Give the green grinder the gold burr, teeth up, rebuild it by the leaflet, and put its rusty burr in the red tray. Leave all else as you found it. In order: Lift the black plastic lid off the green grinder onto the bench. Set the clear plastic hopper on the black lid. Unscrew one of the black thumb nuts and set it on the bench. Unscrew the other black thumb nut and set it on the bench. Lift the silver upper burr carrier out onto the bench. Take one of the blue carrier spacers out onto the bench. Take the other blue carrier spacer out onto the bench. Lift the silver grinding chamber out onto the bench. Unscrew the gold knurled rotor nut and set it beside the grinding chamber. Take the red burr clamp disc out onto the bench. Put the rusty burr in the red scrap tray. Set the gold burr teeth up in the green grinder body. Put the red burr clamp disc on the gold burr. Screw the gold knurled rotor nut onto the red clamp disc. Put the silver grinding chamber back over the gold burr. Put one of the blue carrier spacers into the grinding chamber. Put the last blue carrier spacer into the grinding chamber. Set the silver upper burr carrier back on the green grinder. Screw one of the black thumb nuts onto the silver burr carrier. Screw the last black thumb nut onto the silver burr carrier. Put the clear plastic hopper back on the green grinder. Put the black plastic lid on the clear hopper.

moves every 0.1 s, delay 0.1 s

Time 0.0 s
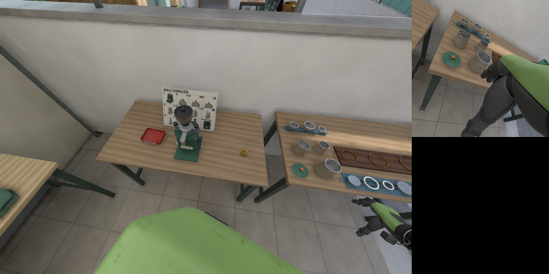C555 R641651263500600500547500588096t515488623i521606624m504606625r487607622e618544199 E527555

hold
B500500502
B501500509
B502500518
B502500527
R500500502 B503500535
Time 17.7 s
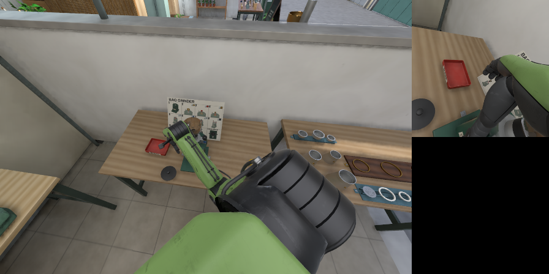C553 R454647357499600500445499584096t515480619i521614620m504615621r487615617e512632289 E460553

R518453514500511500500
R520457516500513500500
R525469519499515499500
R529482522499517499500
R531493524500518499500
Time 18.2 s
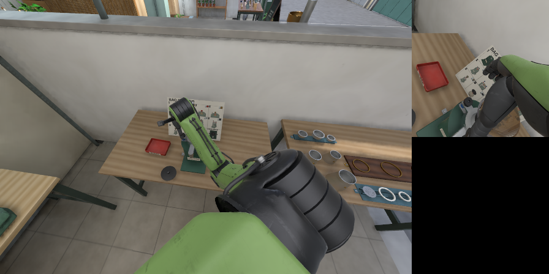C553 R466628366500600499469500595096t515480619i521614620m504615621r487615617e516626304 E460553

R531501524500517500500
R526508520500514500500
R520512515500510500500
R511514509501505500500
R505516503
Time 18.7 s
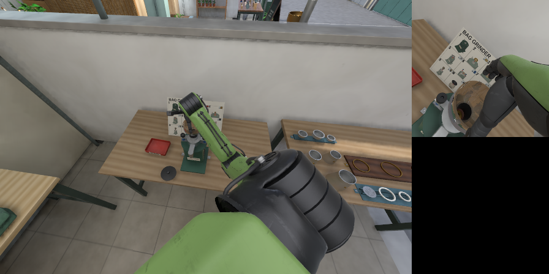C553 R478632375500600500491500600096t515480619i521614620m504615621r487615617e526624309 E460553

R502516500500499499500
R501512500
R500507500500499500500
hold
hold
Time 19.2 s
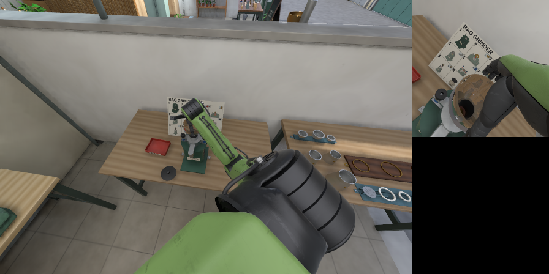C553 R478637375500600500490500599096t515480619i521614620m504615621r487615617e528625306 E460553

Rt500505503i500496503m500496503r500497502
Rt500513506i500489506m500488505r500489505
Rt500514505i500487505m500488504r500488504
Rt500513503i500487503m500488502r500489502
Rt500497499i501500500m500488500r500489501
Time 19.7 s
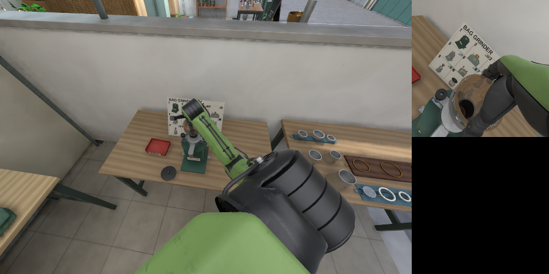C553 R478637375500600500490500599096t515491624i521602625m504602625r487602621e528625306 E460553

Rt500504501i500500501m500498500r500497500
Rt500513504i500497502
Rt500522505i499491503m501499501r500502500
Rt500518504m501496501
Rt500519503i499487503m501492500r500497500
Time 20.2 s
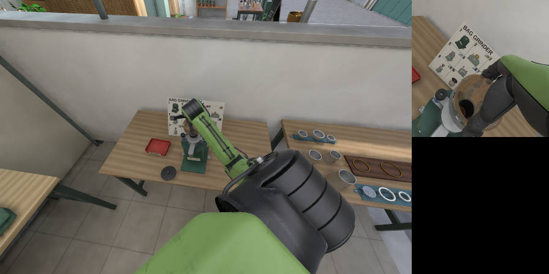C553 R478637375500600500490500599096t515491624i521605625m504602626r487599622e528625307 E460553

hold
hold
R500501500i499490503r500497500
hold
hold
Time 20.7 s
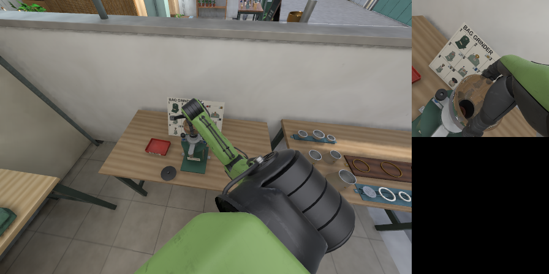C553 R478637375500600500489500599096t515491624i521604625m504601625r487596621e528625307 E460553

hold
R500490500500501500500
R498481499
R491479499500498500500
R483484496500493500500
R472492494500488500500
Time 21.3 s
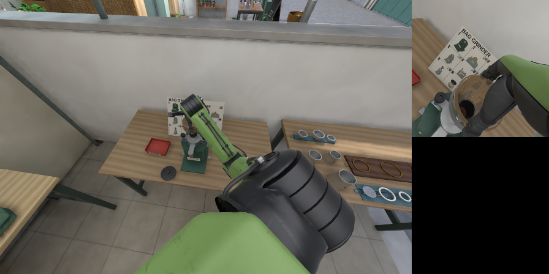C553 R476631375500600500488500599096t515491624i521604625m504601625r487596621e523624309 E460553

R464500492500484500500
R459506491500481500500
R457509490500481500500
R457517490500482500500
R459528491500484501500
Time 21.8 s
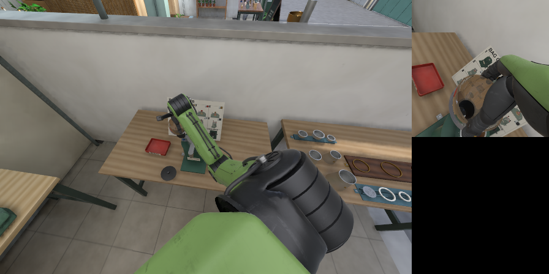C553 R456633370500600500457500590096t515491624i521604625m504601625r487596621e507625304 E460553

R469539493500488501500
R479548494500492501500
R487552496501495501500
R491555497501496501500
R493554498500497500500
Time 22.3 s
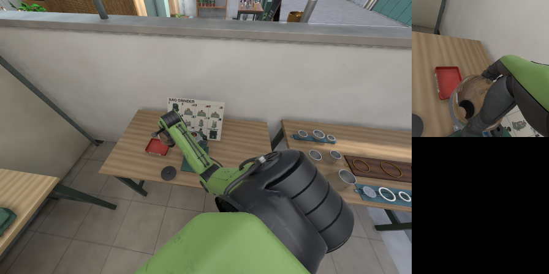C553 R442656368500600500442500581096t515491624i521604625m504601625r487596621e504628295 E460553

R494554498500498500500
R494554498500498501500
R494554498500498501500
R495550499
R497543500501499500500
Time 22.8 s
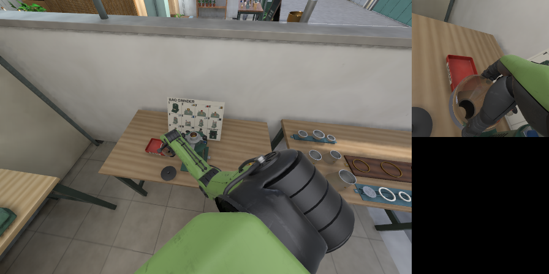C553 R439685367500600500438500578096t515491624i521604625m504601625r487596621e502628294 E460553

R499532500
R500520500500500500500
R500508500
hold
R501501499
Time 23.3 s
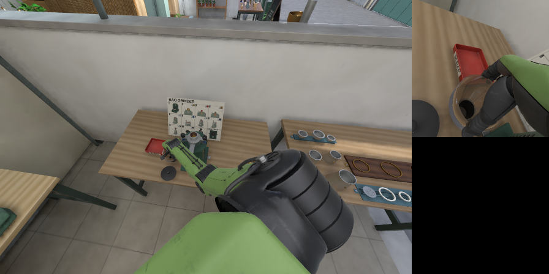C553 R438698367500600500437500578096t515491624i521604625m504601625r487596621e500626296 E460553

hold
Rt499513503i500492503m500494501
Rt500504501i500497501m500498500r500499500
R501500500t501500500i500501500m500501500r500501500
Rt500499500i500502499m500503500r500503500
Rt500498500i500503499m500504500r500504500
Rt500498499i500504498m500505500r500505500
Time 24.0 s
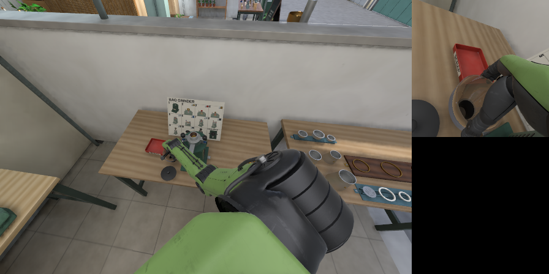C553 R438697367500600500437500578096t515487623i521605624m504603625r487598621e500626296 E460553

Rt500494496i500513493m500508497r500513497
Rt500495497i500513492
Ri500509494
Rt501499500i500497500
Ri500494503
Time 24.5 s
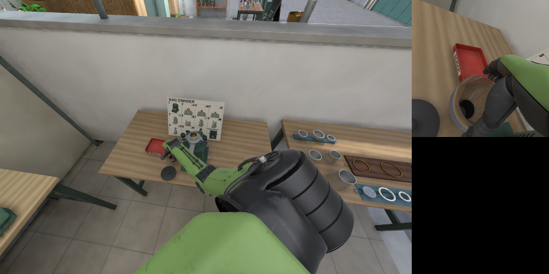C553 R438698367500600500437500578096t515482620i521617618m503611622r487612618e500626296 E460553

Rt500501500
Rt499501500
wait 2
R500499500
R500497500
R500493500
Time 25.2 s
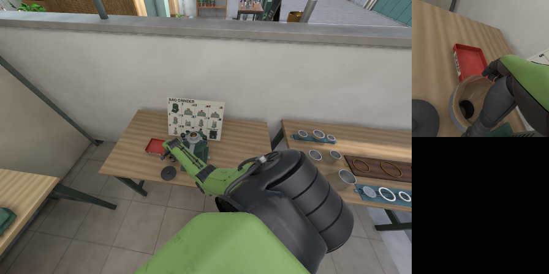C553 R438697367500600500437500578096t515483620i521611621m503612622r487612618e500626296 E460553

R500488500
R500485500
R500485500
R500491500
hold
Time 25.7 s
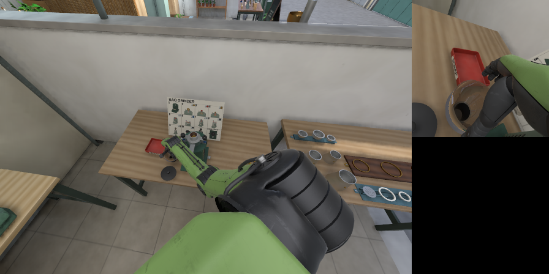C553 R438691367500600500437500578096t515483620i521611621m503612622r487612618e501627295 E460553

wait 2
Ri500499501r501499501
Rt500502501i501498502m501498501r500482502
Rt500503502i502496502m502496502r501443489
Rt500504502i502496502m502496502r502435463
Rt500503502i501497501m502497502r503455449
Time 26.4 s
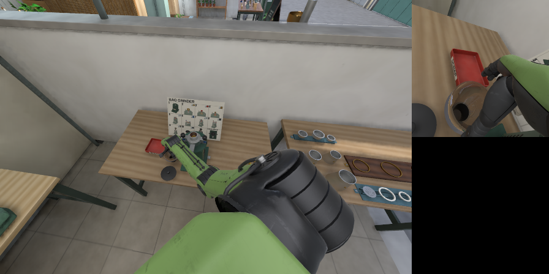C553 R438691367500600500437500578096t515485621i523608623m505609624r488569615e501627295 E460553

Rr502485461
Rr501498483
Rr500500495
R501498499t500504501i500492501m500495500
R505489500500501500500t500512501i500484501m500488500r500500499
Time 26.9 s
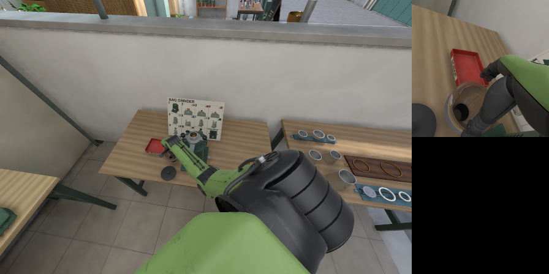C553 R438691367500600500437500578096t515487623i523605624m506607625r490540567e501627294 E460553

R510479501500503500500t500511501i500485501m500488500
R515471502500504500500t500513500i500487500m500488500
R518467502500505500500t500513500i500487500m500488500
R518464502500505500500t500513500i500488500m500488500
R518464502500505500500t500512500i500495500m500488500
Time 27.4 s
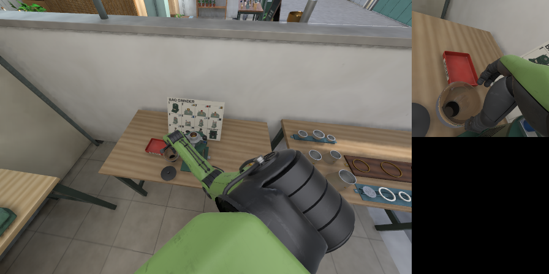C553 R445677367500600501443499582062t515507624i523581625m506587625r490540566e508630292 E460553

R518465502500506500500t500501500m500497500
R518465502499507500500t500504500i500497500m500498500r500500499
R520466502499507499500t500501500i500497500m500496500r499500500
R522467503500508499500t500504500r500500501
R526471503500510500500t500503500i500498500m500498500r500500501
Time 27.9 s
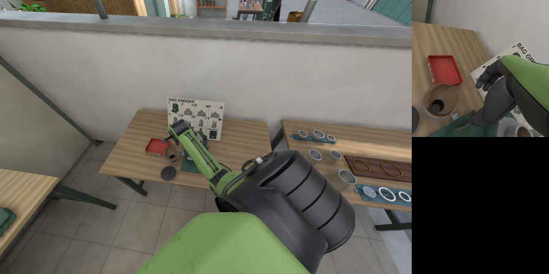C553 R455658368500600500453500588046t515515624i523575625m506577625r490540566e515630295 E460553

R530477503500512500500t500511499i500495499m500496499r500500498
R535485504499514500500t500502500i500499500m500498500r500500499
R539493505499515499500i500502500m500500501
R540500505500515499500m500502500r500500501
R540505505500516500500m500501500
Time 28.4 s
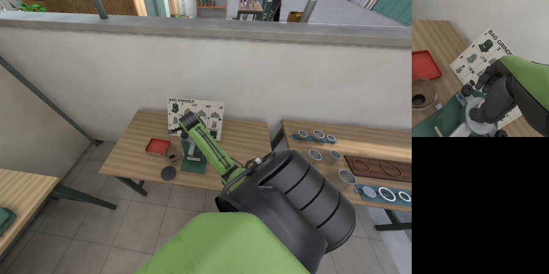C553 R473649370500600500476500597040t515520624i523574625m506575626r490540565e530629298 E460553

R539508504500516500500t500499500
R538510504500515499500
R533513504500513499500
R527516503500510500500
R516517502
